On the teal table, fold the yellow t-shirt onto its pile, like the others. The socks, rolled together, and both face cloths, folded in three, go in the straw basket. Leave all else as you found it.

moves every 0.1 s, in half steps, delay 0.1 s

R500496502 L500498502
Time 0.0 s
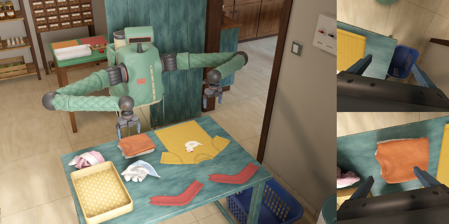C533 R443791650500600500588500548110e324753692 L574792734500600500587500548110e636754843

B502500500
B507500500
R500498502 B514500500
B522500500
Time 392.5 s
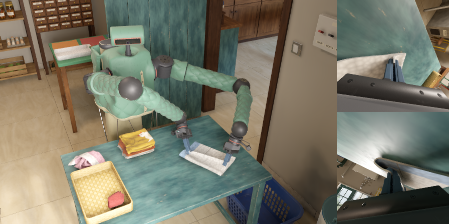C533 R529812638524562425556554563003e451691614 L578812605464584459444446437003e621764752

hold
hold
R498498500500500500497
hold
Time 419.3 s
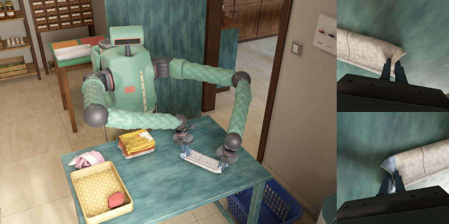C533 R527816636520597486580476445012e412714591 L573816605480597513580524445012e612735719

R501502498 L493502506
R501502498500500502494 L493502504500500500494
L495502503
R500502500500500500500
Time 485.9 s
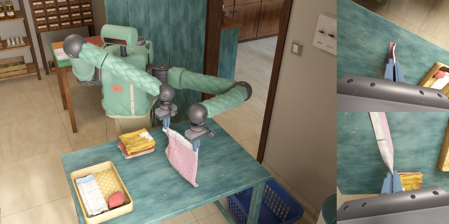C533 R497759621500600500419500441004e384650648 L532760573500600500419500441003e603730674

R464534478e493526479 L464536478
R461536477 L464536478
R461538477 L463536476e472512462
R461538477 L461538475e473508464
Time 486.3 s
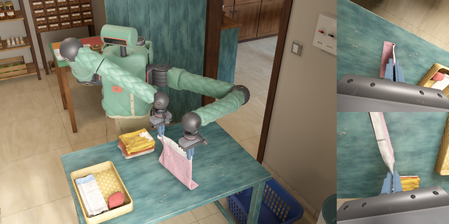C533 R490768616500600500419500441004e380653645 L525768568500600500419500441003e599732668

R461538477 L461538475e470516460
R461538477 L461538477e470520462
R461538477 L463536476
R461540477 L461538477
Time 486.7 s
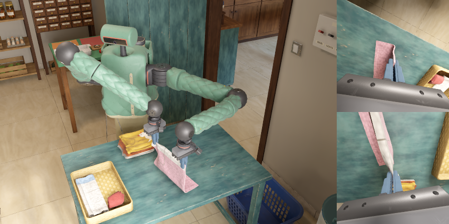C533 R481778609500600500419500441004e375658641 L516777561500600500419500441003e593735660

R461536475 L461536475
R461536477 L461536475
R461536477 L461536477
R464534478 L464532478
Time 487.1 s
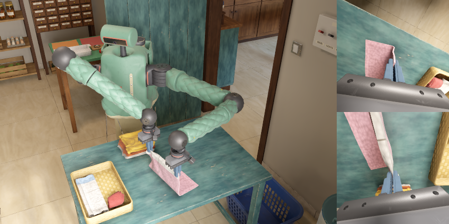C533 R474785604500600500419500441004e372661638 L510785556500600500419500441003e589737655

R467530481 L469528481
R471526484 L473522484
R477518489 L478518487
R484512492 L484514492
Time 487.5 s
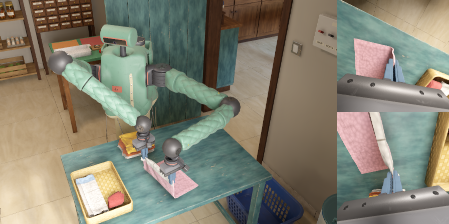C533 R468792600500600500419500441004e368665636 L503792552500600500419500441003e584740650

R486508495 L486508495
Re503520489 L493502498e486502487
R496498501
hold
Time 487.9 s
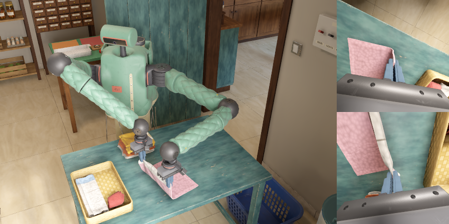C533 R465795598500600500419500441004e367666635 L501795550500600500419500441003e582741648

hold
hold
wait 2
L500496500
hold
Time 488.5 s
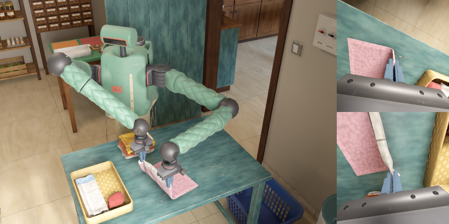C533 R465794598500600500419500441004e367666635 L501795550500600500419500441003e582741648

hold
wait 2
R497500503499500502500 L499498502498500500500
R497502503 L499500502497500503500
R499504502495500505500 L499504502495500505500
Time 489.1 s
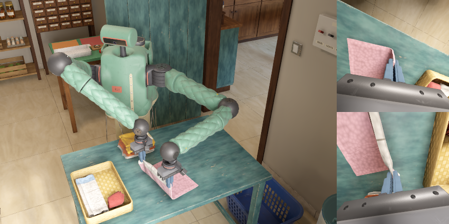C533 R465795598499600499419499441004e368666635 L501795550499600499419498441003e582741648

R496508501494500510500 L499508502494500508500
R496510501491500513500 L499512502492500510500
R499512502489502515500 L500512502489500513500
R499514504488502517500 L503514505488500517500
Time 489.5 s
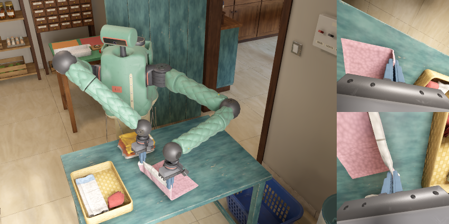C533 R465798598491599493420489441004e376664637 L501798550492599493420489441003e586744652

R504518507486500520500e568512500 L508516508486502520500
R506520509484500520500e562524491 L511518512484502520500
R509520510484500520500e558536486 L513520511485500522500
R511522512485500522500e557542482 L514520513483500523500
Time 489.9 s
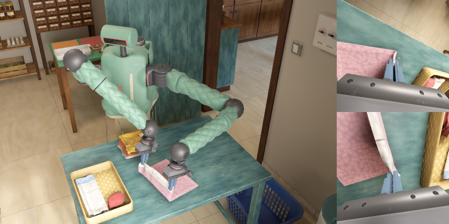C533 R466802599479597485422474443004e385664638 L503802551479597485422475443003e591748658

R514522513485500522500e554550478 L516522515484500520500
R514522513484500520500e550554477 L518522514484500520500
R514522513486500518500e546556478 L516520515486500520500
R514524515488500517500e539560476 L516522517488500517500
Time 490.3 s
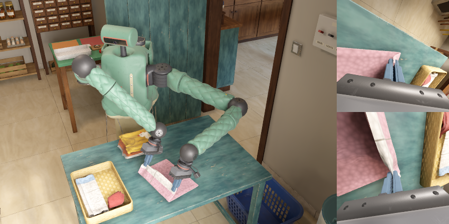C533 R469807601466590475427457447004e395670636 L507807554465590475427457447003e599753669

R514520513489500515500e535562475 L516520515489500515500
R511516512490500511500e528554479 L513516511490500511500
R506510509494500508500e520546483 L508510508494500508500
R501504506e514532488 L503502505
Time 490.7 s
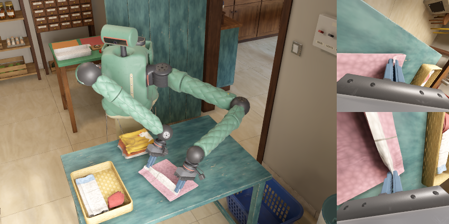C533 R472811603457585469431447450004e401679632 L510811556457585468431447450003e605756677

R499500504499500502500e508522492
Re507516494
hold
hold
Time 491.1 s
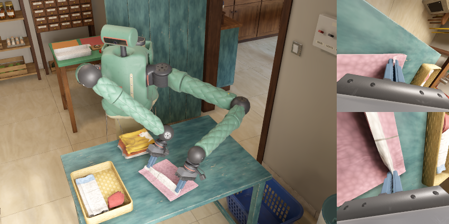C533 R473812603456584468432446451004e402681631 L511812557456584468432446451003e605756679

R498496500500500500520 L500496502498500500521
hold
hold
hold
hold
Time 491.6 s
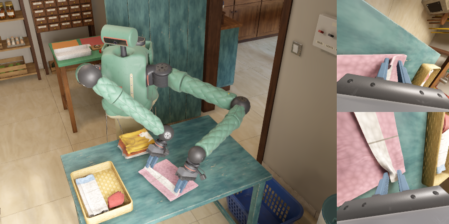C533 R473812603456584468432446451024e402681631 L511812557456584468432445451024e606756679

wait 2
R501492506e502520491 L501492504
R506488509500500500504e495526487 L504486507500500500504
R509480512e487536481 L509478510
R514474513500500500507e482538478 L514474513500500500506
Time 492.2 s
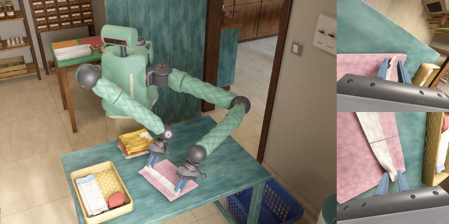C533 R474811604456584468432446450024e401682631 L512810557456584468432445451028e606756680

R516468515e492526485 L516468515
R518466516 L516466517
R521468518 L519470518
R526474520501500498504 L521474519501500498504
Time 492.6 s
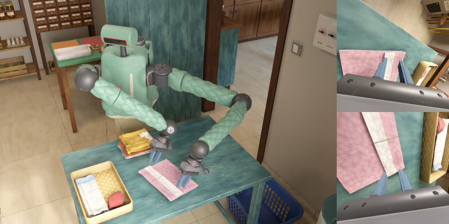C533 R478804608456584468432446450031e399684629 L516804561456584468432445451031e609753685

R528482520504500493500 L522478521506500490500
R531486519507500488500 L523480525511500485500
R532490521512500483500 L525486527516500480500
R532492523514500480500 L525490527517500477500
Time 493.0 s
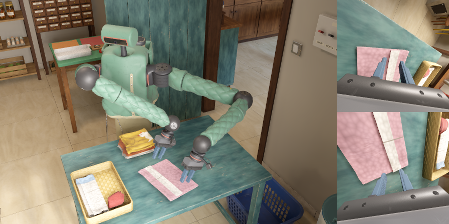C533 R485801612463589473428454448035e397685629 L521801565464589474428455447035e610750686

R532494521514500480500 L525494525515500478500
R530500521514500480503 L525502525514500480503
R528508522514500480500 L526508522514500480500
R526514522515500478500 L526514522516500480500
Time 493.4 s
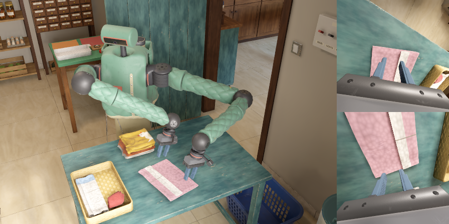C533 R491801615474595481424468444038e394688626 L526801570476595482423470444035e610749685

R524520521515500478500 L523518519514500480500e488494478
R521520518514500480500 L521520518512500483500
R516516515511500485500 L514514513509500487500
R509512512507500488500 L511510510506500490500
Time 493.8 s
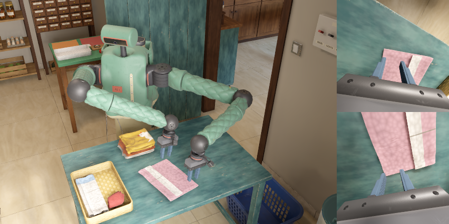C533 R496805619488599491420485442038e388696622 L531806573489599492420486442038e609747683

R504506507
R501498504501500498500 L501498504501500498500
R499496502
hold
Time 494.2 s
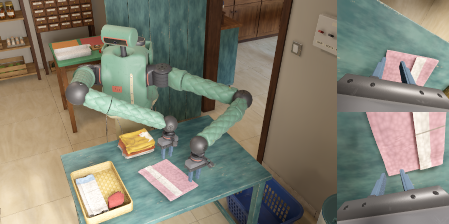C533 R497807620492599494420490441038e386700621 L532807574492599494419490442038e608747682

hold
hold
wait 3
R500504502500498500500 L501502504500498500500
R503510505 L504510507
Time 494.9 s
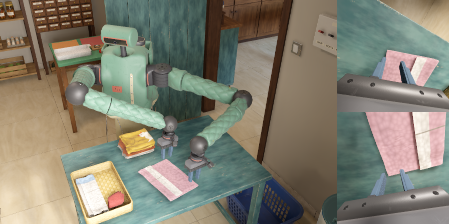C533 R497807620492599494420490441038e386700621 L532807574492599494420490441038e608747682

R504518507500496500500 L506516509500496500500
R503520505 L504520509500496500500
R501522504 L501522506
R499522504500498500500 L499522504
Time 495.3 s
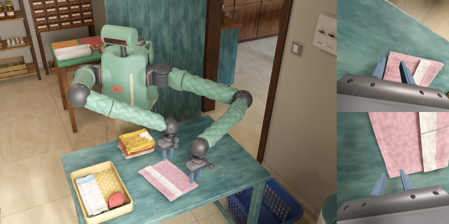C533 R498811620492599494421490440038e387702620 L534811575492599494421490439038e609748683

R499518502 L499518502
R499514502 L499514502
R499508502 L498506500
hold
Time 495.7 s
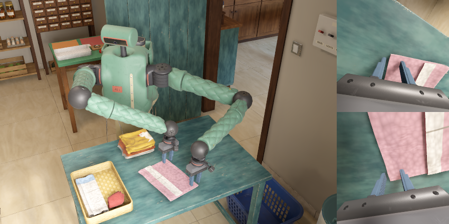C533 R498816621492599494421490439038e388705620 L534816575492599494421490439038e609750683

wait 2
L499498502
R498498500 L499500502
R498500500 L497502503
R499502502 L496502501
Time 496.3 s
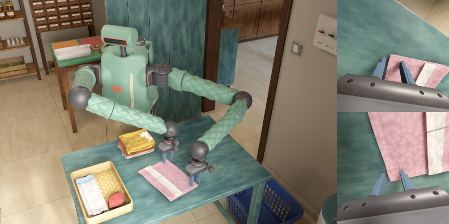C533 R498816621492599494421490439038e389706620 L534816575492599494421490439038e609750683

R497502503500500500496 L496500501500500500496
R494502499 L496500499
R493500498500500498492 L496500499498500500492
R494500499 L494500499
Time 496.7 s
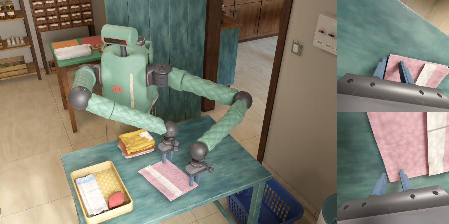C533 R498817620492599494422490439034e388706619 L533817575492599494421490439034e608750683

R494500499500500500493 L494500499500500500493
R496502499 L493500498
R495502497500500500497 L495500497500500500497
R493500498 L495500497
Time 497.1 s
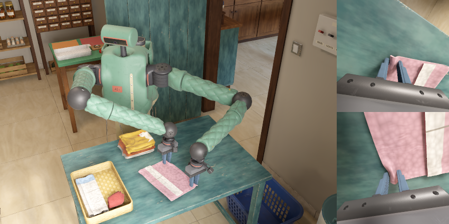C533 R497817620492599494421490439023e388706619 L533817574492599494421490440023e608751682

R493500498498500500496 L493500498500500500495
R493502498 L493500498
R494502499500500500496 L496500499500498500496
R494500499 L496500499
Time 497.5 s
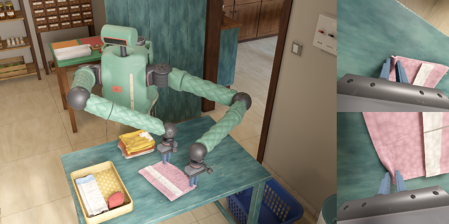C533 R496817619492599493422489439015e387706619 L532817574491599494421489440015e607751681

R494502499500500500497 L494500499500500498497
R493502498 L493500498
R493500498500500500497 L493502498500500500497
R493500498 L493500498
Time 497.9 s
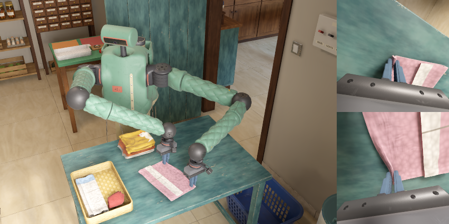C533 R495817619492599493422489439008e386706619 L531817573492599493421490439007e607751680

hold
R496502501
hold
R496500501500502500490
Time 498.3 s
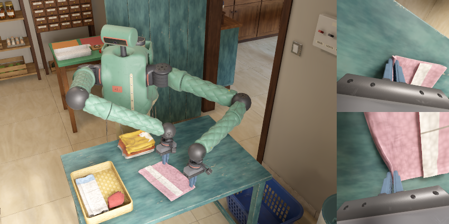C533 R495817618492599493422489439005e386706619 L530817572492599493421489439005e607751680

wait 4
R496502501
hold
hold
hold
R496492501 L494494501
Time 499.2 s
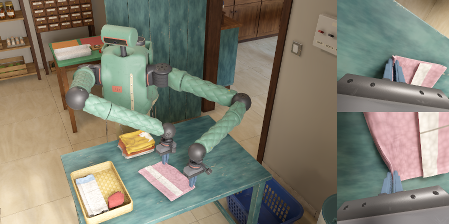C533 R495817618492599493421489439005e385706619 L530817572492599493421489439005e607751680

R496484499501500498500 L492486500501500498500
R493478498503500495500 L491476498
R491472498503500495500 L491470498503500495500
R489468497503500495500 L489466498504500493500
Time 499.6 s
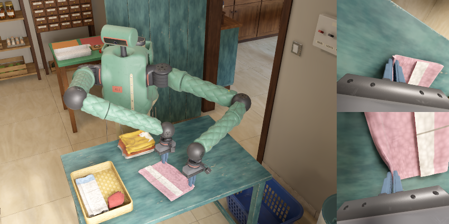C533 R494814617493600495421492439004e383705619 L529814572493600494421491439005e606751679

R486466495504500493500 L486466495506500492500
R484466492508500490500 L484466492506500490500
R482468492510500489500 L479466489508500490500
R479468489509500487500 L478468487509500487500
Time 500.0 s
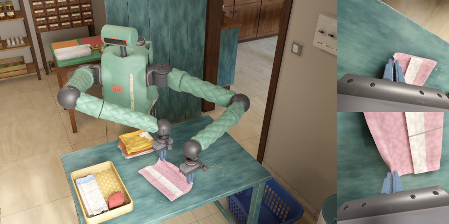C533 R491807615500600500421500439004e373705618 L526807570499600499421499439005e602748672

R476470487509500487500 L476470485509500487500
R473472482509500487500 L474472486509500485500
R473476482511500485500 L473476484511500485500
R471484482513500485500 L471482482512500483500e450490440
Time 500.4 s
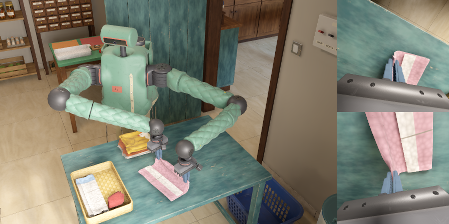C533 R487802612507600505421509439004e364706618 L522803567507600505421509439005e597747665

R471492482512500483500 L470488480512500483500e445488437
R470498480512500483500 L470496480512500483500
R469502481514500482500e444556497 L469500481514500482500
R469504481516500480500 L469504481514500480500e433486436
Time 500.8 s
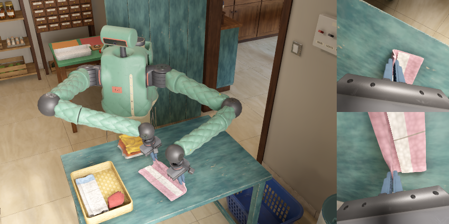C533 R481802608519597514423524440004e351714618 L516802562519597515423524441005e588744654

R470508480516500480500 L469506481514500480500e428474435
R471512482514500480500e473554498 L471510484514500480500e427470440
R474512486514500480500e455578503 L474512486514500480500e424470442
R478514487514500480500e456586505 L478514487514500482500e425470444
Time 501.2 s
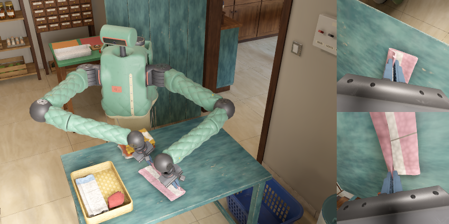C533 R475804603532592525428540444004e339723618 L510804558532591525428541444005e575738642

R479526491514500482500e466586504 L479520489512500483500e426474450
R483522490511500485500e476568504 L483520490511500485500e432478457
R486522495509500487500 L486520495509500487500e437486462
R491516498506500490500 L491516496506500490500e447490470
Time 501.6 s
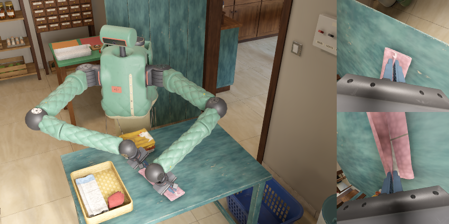C533 R471809601542585533433553448004e330736620 L506809555542584533433553448005e563731634

R496510499504500493500 L493510498504500493500e457494478
R496504501 L496502501e469500483
hold
hold
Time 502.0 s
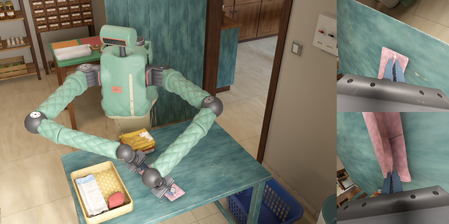C533 R470811600546582535436558450004e327742620 L505811555546582535435558450005e557727630

hold
hold
R496496499503500497500 L494496499503500497500e469504483
R493496496505500495516 L491496498503500495515e459498477
R490496494501500498500 L488494495500500498500
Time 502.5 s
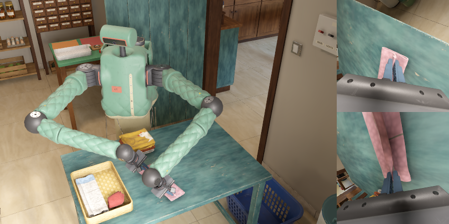C533 R470811600546581536436558450004e326743621 L505811555546581536436558450005e556726630

R489494497497500503528 L491492496497500503523
R491490498492500510500 L491490496492500510500
R491488496489500513518 L491488496489500515512
R488486493485500516500 L488486495488500517500
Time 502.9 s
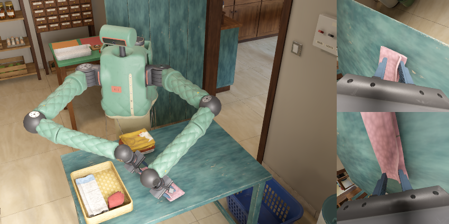C533 R468811599544583534435556449032e326741621 L503811553544583534435556449032e555725629

R484486494486500518500 L486484493486500518500
R486478495486500520500 L486478493486500518500
R491470496484500520500 L491470496484500518500
R496468499482494519500 L496468499484494518500
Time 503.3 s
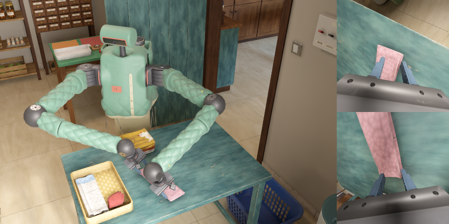C533 R466808597534591526428542444043e329730620 L501808551533591526428542444044e561725633

R498468500483490516500 L499468502483490516500e528496520
R499478502488486511500 L499478502486486512500
R499486502491484506503 L497484503489484505503
R499492502491480504500 L499490502490480502500
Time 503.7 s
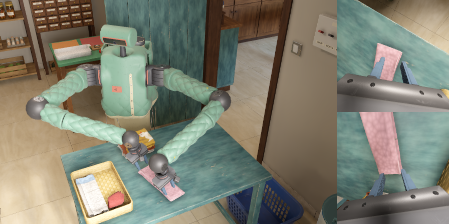C533 R466802597522596517428527436043e334719620 L501802551522596516428527436044e568722638

R500490502488476503500 L500488502490476502500
R501488506488474503500 L503488503489474505500
R501488506488472503500 L501490506489472505500
R501492506489470505500 L502494508491470504500
